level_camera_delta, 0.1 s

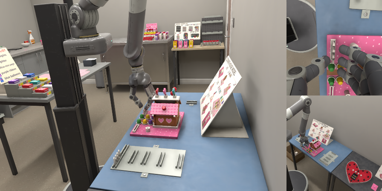R -37 469 1152, 9 100 -2, 95 -9 -28, 16, tips 0 -21 176, 30 19 178, 0 19 178, -30 19 178. Base. Camera 546, -3 34 94, 100 9 0

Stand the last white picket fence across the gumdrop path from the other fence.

R484491463500500500501t500500500i500500500m500500500r500500500 B500500500
